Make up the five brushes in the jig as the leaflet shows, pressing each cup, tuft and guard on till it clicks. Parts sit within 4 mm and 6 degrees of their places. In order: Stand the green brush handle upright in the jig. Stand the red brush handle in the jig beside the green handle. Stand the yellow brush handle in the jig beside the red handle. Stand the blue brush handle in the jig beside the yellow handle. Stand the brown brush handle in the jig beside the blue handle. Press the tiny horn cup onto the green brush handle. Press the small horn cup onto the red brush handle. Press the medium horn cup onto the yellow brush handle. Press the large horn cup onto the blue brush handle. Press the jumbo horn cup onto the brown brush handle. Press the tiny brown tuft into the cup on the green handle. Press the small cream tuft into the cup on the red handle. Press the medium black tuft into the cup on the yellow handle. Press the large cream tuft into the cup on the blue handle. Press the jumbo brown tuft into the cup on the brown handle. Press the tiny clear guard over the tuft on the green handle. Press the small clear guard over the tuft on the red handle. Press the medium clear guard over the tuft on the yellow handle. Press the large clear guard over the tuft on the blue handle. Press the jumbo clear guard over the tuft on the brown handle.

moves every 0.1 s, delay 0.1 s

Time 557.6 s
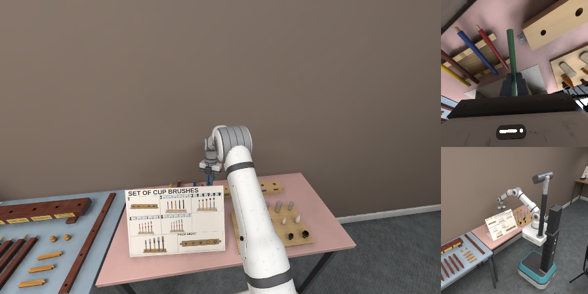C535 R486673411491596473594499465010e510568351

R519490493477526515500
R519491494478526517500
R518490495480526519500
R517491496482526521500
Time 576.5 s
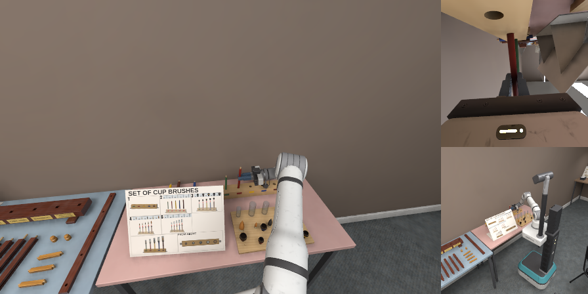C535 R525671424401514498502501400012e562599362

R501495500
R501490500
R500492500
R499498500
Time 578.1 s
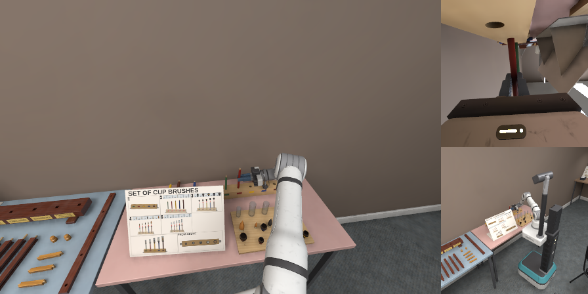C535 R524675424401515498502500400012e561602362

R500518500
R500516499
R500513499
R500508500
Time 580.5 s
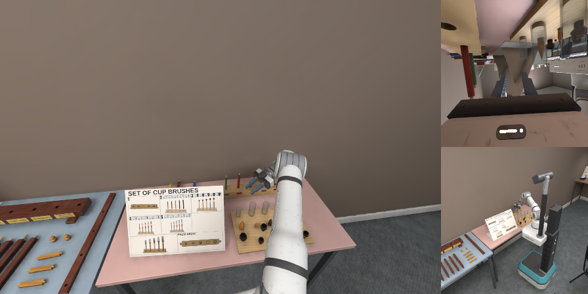C535 R537673399429539441564500423033e558596362

R497491476509462491500
R495491481510462492500
R490490487511462493500
R486489493511462495500
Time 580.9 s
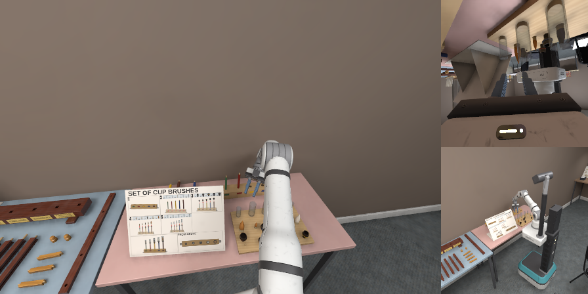C535 R536670391471554421593498464033e543586362

R480489500511462497500
R477489506511463498500
R473489513512463499500
R471490517512463501500
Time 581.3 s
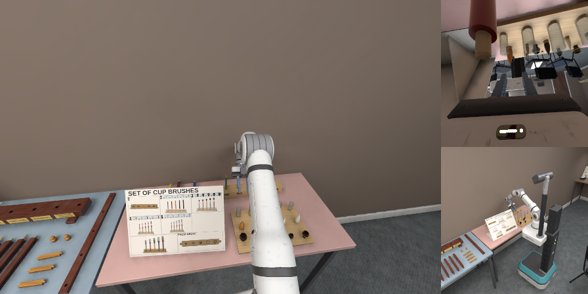C535 R527665393513567427599497515033e524576358

R469492520511464503500
R468494520511464504500
R467496519511464505500
R464498518510463506500
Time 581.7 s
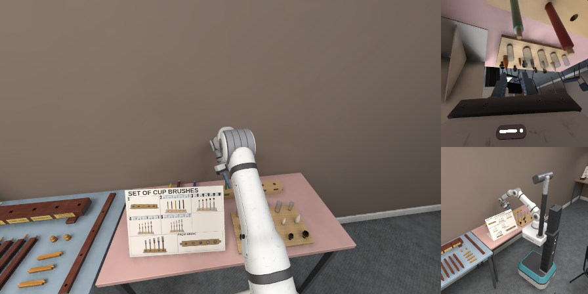C535 R514663401541578453579495561033e509570352

R462500518509464508500
R460502517508464509500
R460504515507464510500
R460505513505463510500
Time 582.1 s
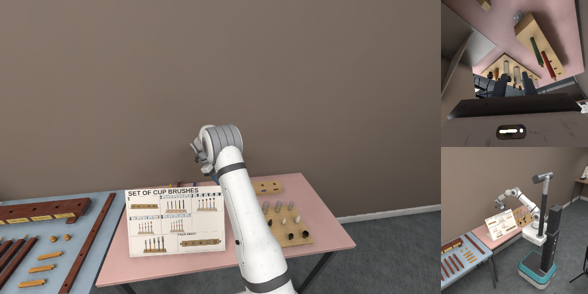C535 R500663407548586482545494589033e501565346

R461507511504463510500
R460508510503464510500
R458509509501464511500
R456510508500464511500
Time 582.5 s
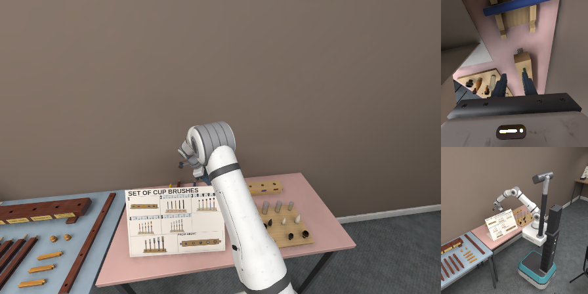C535 R481667412536593511490492599033e495559339

R454512506499463511500
R454513504497463511500
R455513503496463510500
R456513503495464510500
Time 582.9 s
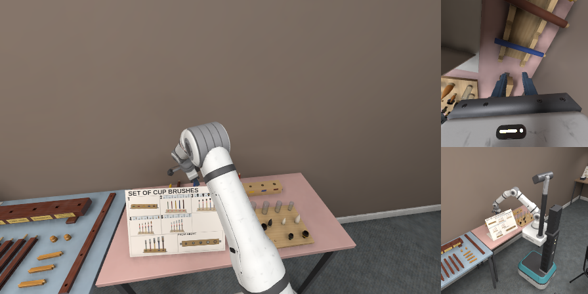C535 R463672414514597520442491581033e491560338

R457513501493464509500
R459513500492464508500
R459514499491463507500
R458514499490463507500
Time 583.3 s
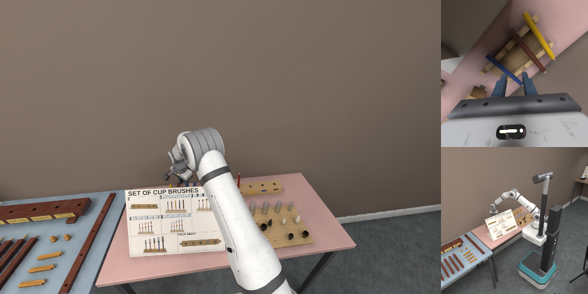C535 R448676414497599514414490549033e489564340

R456516499490463506500
R456518500490465504500
R460520502492473502500
R468521504495483501500
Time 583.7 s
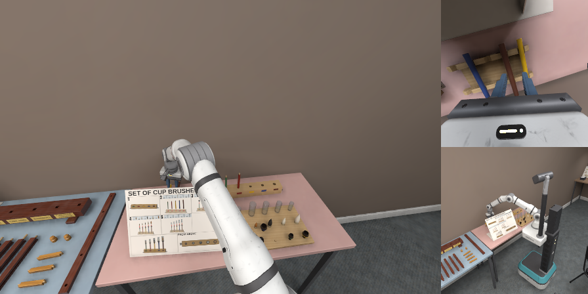C535 R428684414489599495401489500033e480585348

R481519505498492501500
R491516505499497501500
R498509504
hold
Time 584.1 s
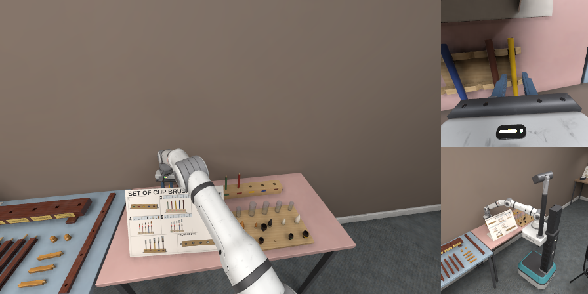C535 R423690416489599492401488492033e477596350

hold
R500499500
hold
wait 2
R499509501
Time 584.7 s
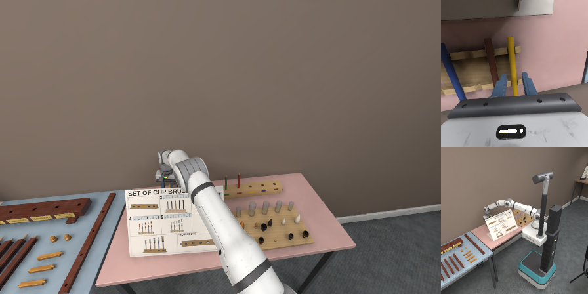C535 R423690417488599492401488493033e477596350

R497519503
R498525502
R499523501
R500517500
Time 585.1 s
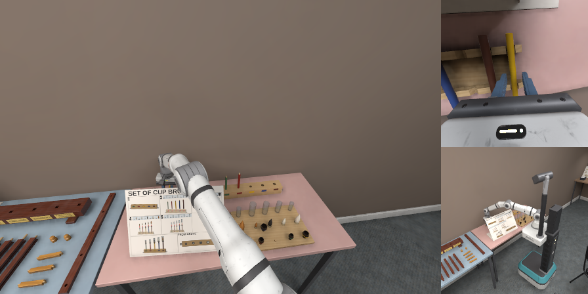C535 R422699417489599492401488493033e476604351

R500511501
R500505500
hold
hold
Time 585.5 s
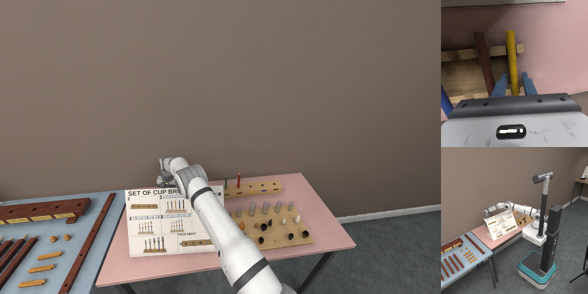C535 R422702418488599492401488493033e476606352

R500499500500500500467
hold
hold
hold
hold
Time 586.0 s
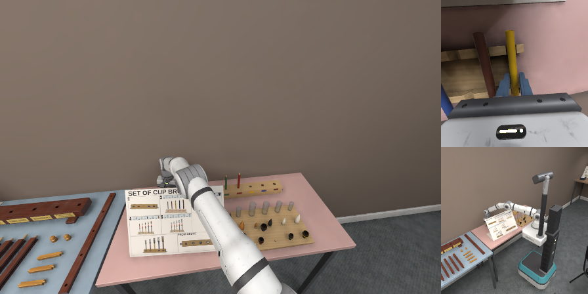C535 R422702418488599492401488493014e476606352

hold
hold
hold
R501487496
R503475492
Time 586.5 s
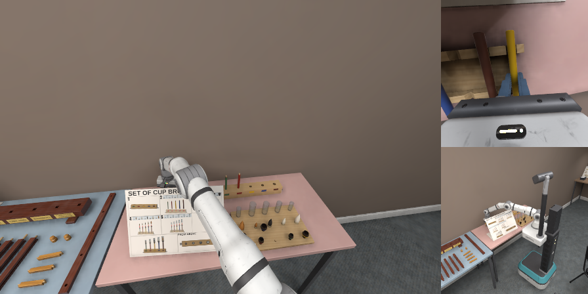C535 R422702418488599492401488493013e476606352

R509464490501503500500
R517465490502507500500
R522467492505518499500
R525472494508529498500
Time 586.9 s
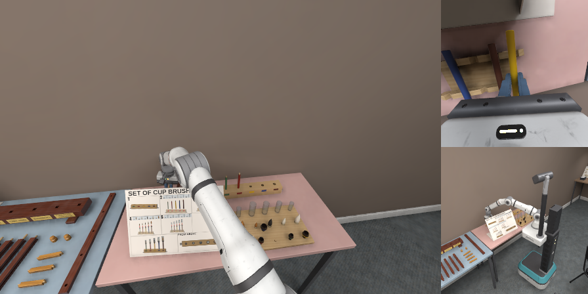C535 R427688414488599495401488499013e478590349

R528474495509535496500
R532475495509536495500
R534476495509536494500
R533477495508537493500
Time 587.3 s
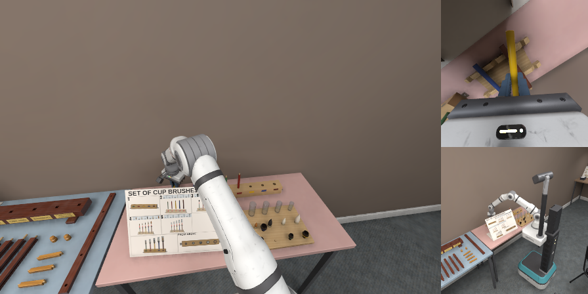C535 R440677411496599514414489550013e485567339

R533478495507537492500
R535478495506537491500
R536479494505536490500
R537479493504537489500
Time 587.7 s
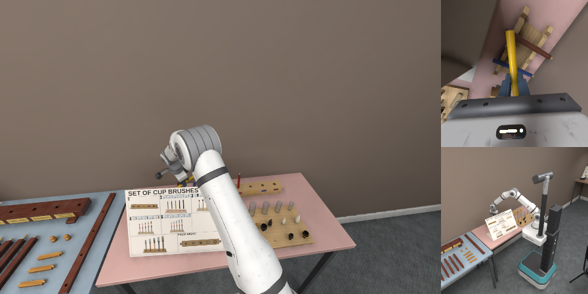C535 R454668409515597520448490585013e487559334

R536481493503537489500
R536481493502537489500
R536482492500537488500
R535484491498537488500
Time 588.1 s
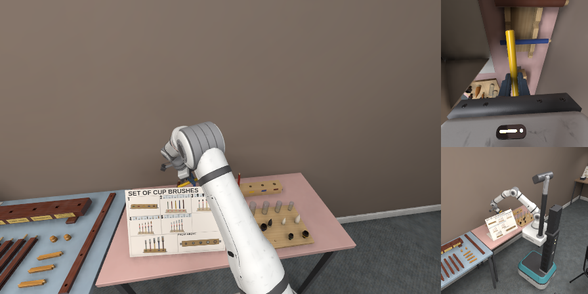C535 R467661407534593512490491599013e489557334

R534485491497537489500
R533486491496537490500
R532487491495537490500
R532488491494536491500
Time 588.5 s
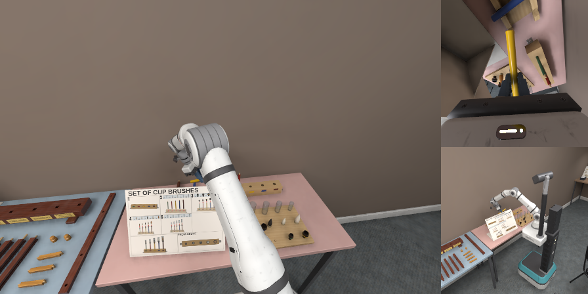C535 R482655403547586483545493589013e493562340

R533488491493536492500
R535488491492537494500
R536490492491537495500
R535492493491537496500
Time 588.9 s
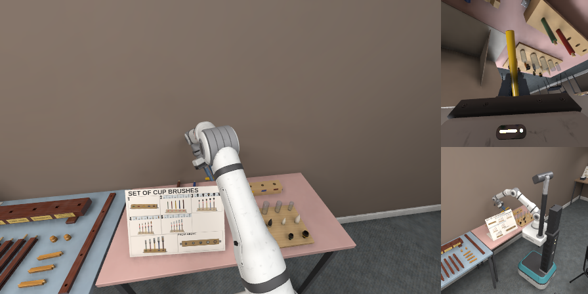C535 R494651400540580455579495561013e499566346

R534493493491536496500
R533494494490536498500
R533496496490537499500
R532498498490537500500
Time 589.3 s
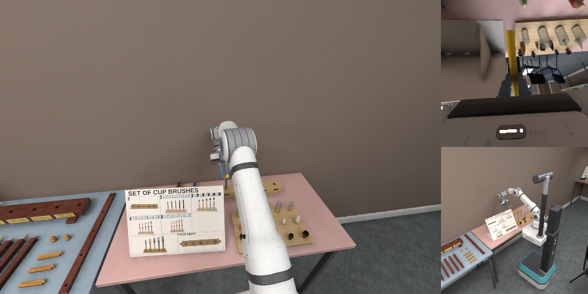C535 R510648397508570429600496508013e518571355

R532500500491537502500
R533502501491536503500
R543505503491536504500
R552507505492536505500
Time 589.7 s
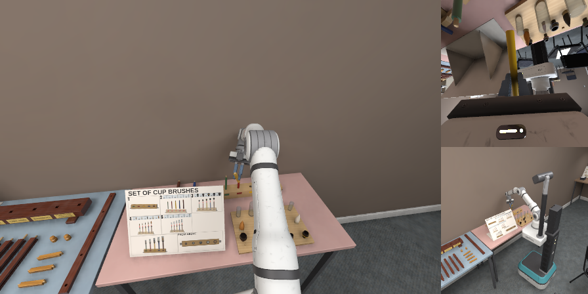C535 R524649398468560426591497458013e537575357

R553509506493537506500
R547509506494537507500
R538509507493536508500
R531508508494535511500
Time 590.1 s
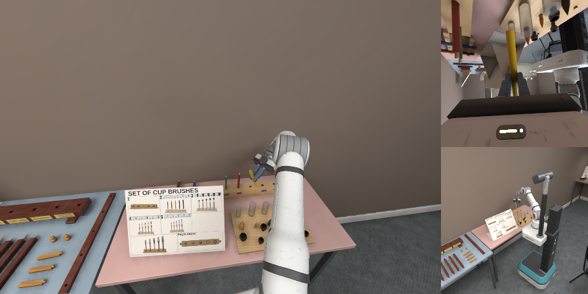C535 R543653400429548448558498419013e559579355

R524508509494534514500
R518507509495534516500
R511507509497534517500
R506507509499534517500
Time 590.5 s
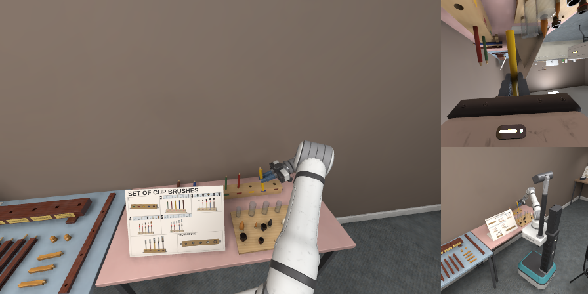C535 R551656404405527486515500401013e574581350

R501513509500532516500
R499521508501527514500
R501525506501517508500
R505521502501507503500
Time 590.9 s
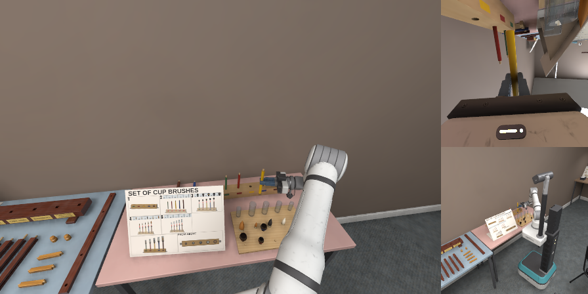C535 R551663407403508522478500402013e580584348

R505513500
hold
hold
hold
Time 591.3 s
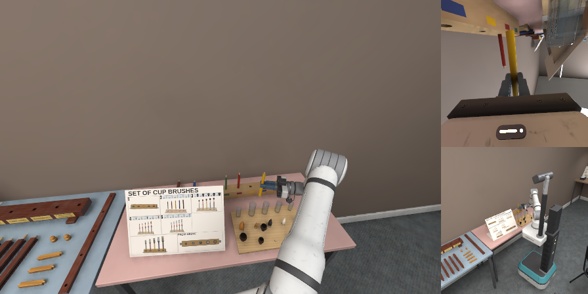C535 R553667407403508523477500403013e581587348

hold
hold
hold
R495499510
R489498523
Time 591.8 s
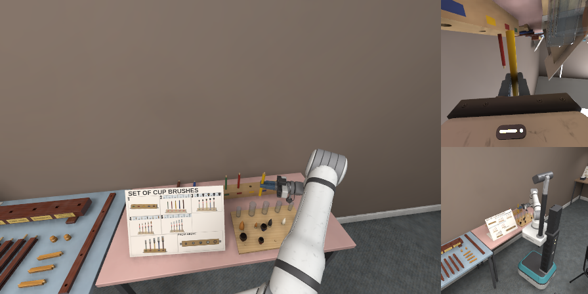C535 R553667408403508523477500403013e581587348

R482498535
R480499540
R482501536
R486503528
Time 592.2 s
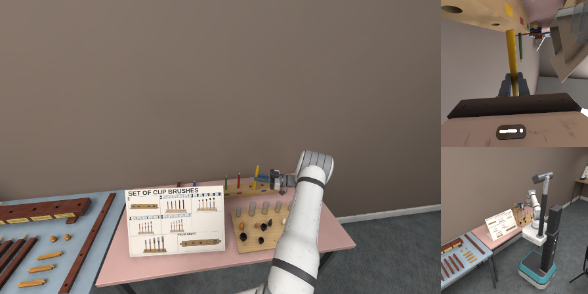C535 R545666423403508522478500403013e574593355

R493505515
R498506506
R500507501
R500507500
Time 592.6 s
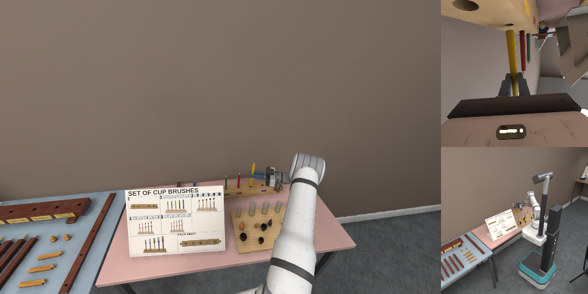C535 R543669427403508523477500403013e572597357

R500508500
R500507499
R500505499
hold
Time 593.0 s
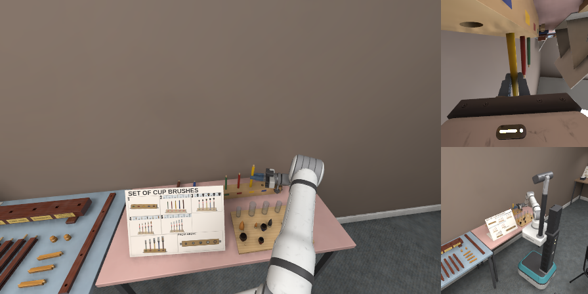C535 R543671427403508523477500403013e573599357

hold
hold
R500505500
R500512500
R500517500
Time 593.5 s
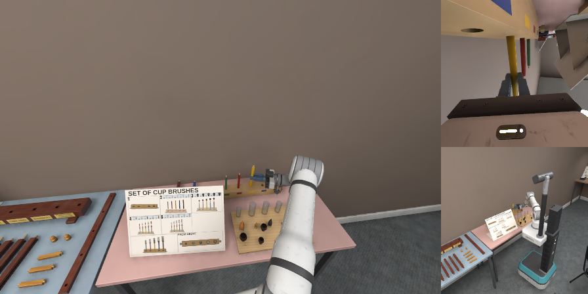C535 R543673427403508523477500403013e573600357

R500517500
R500516499
R500513500
R500509500
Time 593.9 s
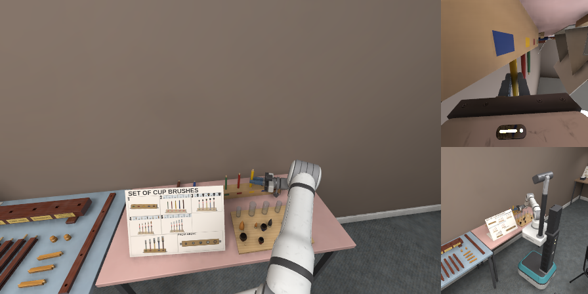C535 R543680427403508523477500403013e573607358

R500505500
hold
R500502499500500500511
hold
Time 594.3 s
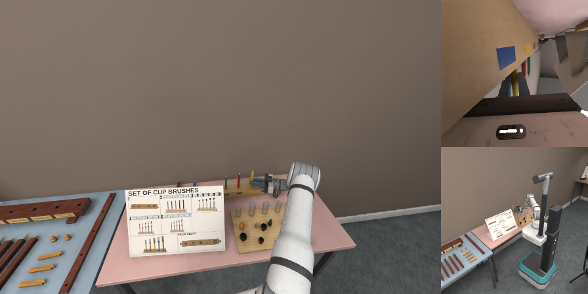C535 R543681427403507523477500403013e574608359

hold
hold
R500499500
hold
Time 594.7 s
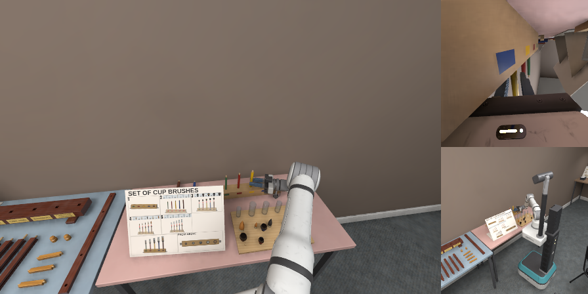C535 R543682427403508523477500403024e574608358

hold
hold
hold
hold
R511495497500500500510
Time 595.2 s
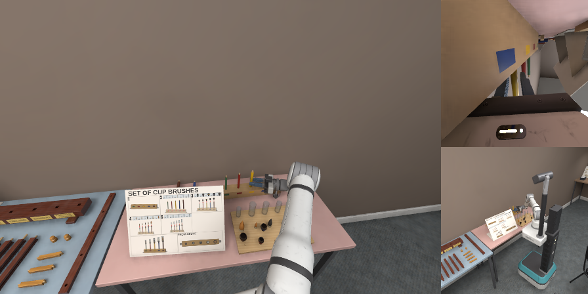C535 R543682427403508523477500403024e574608358

R521490493500499500500
R524484481499494498500
R516481469499486495500
R505477458500477491500
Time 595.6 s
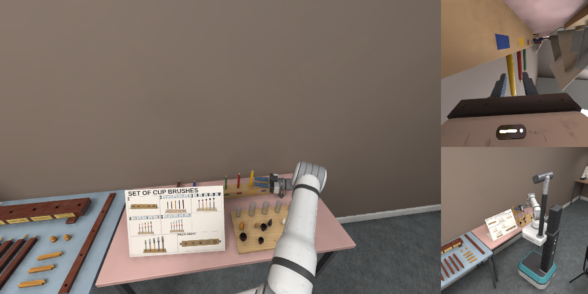C535 R551676420402511515485500401034e578603355

R497477452500469489500
R492478452501465487500
R492480455503464487500
R492481460505463488500
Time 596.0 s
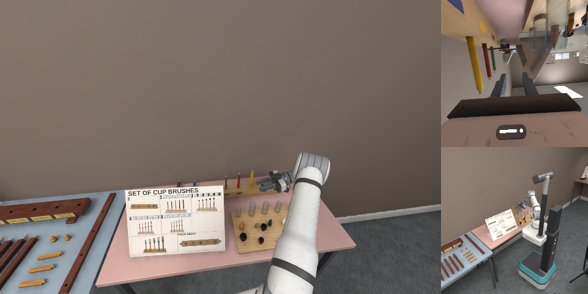C535 R549669404406525478523500403034e575594355

R492483464506463488500
R492484470507463489500
R492485474509464490500
R491486479510464492500
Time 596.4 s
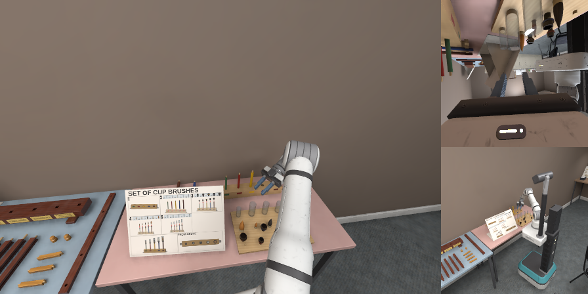C535 R547662390432542440567501425034e563583356

R490487484511463493500
R489488489511463495500
R489489494512463496500
R488491499512464498500
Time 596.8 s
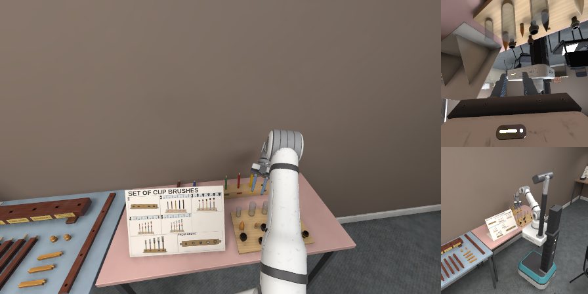C535 R543657384472558423594503467034e548572354

R487492504512464499500
R485493509512464501500
R484494513512464503500
R482495517511465504500
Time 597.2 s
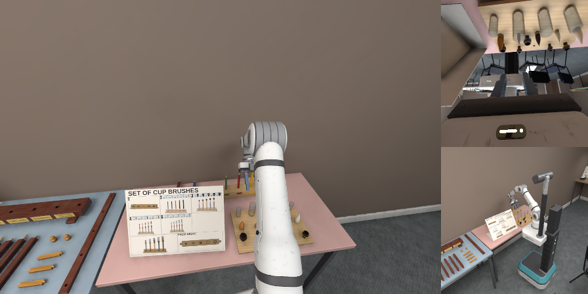C535 R537654386510571430598504518034e533564351

R480496522510465505500
R476498528510465507500
R473499532509465508500
R470500534508465509500
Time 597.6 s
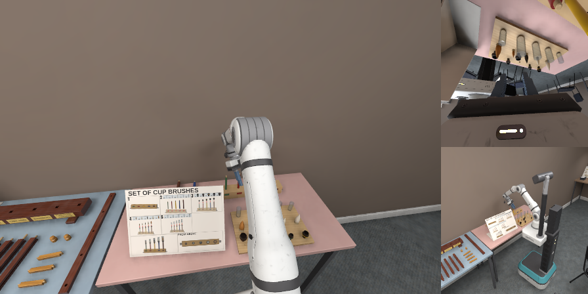C535 R527653398535582455573506568034e518558346

R468501534507465510500
R467503532505465511500
R466505529504465512500
R466507526503464512500
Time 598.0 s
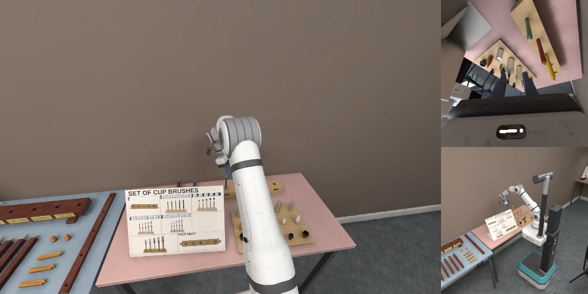C535 R513654411539590480531508595034e511558344

R466508522502465512500
R467510517500465513500
R468511514498465513500
R470512510496465512500
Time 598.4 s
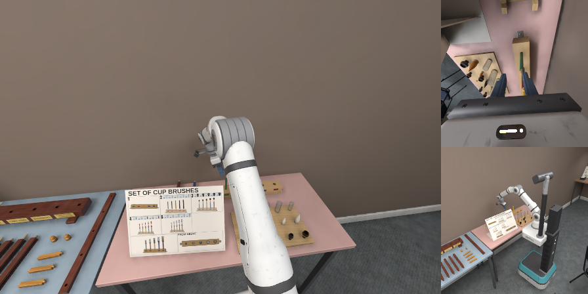C535 R501657418530595496487509599034e508557343

R470513507495465512500
R470515504493465511500
R470517501492465510500
R471519498491465509500
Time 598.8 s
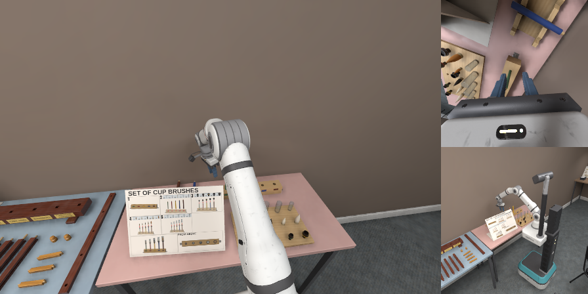C535 R489663421516599499440511579034e506560344

R471520495490465508500
R470522492489465507500
R467526491489465506500
R466529490488465504500
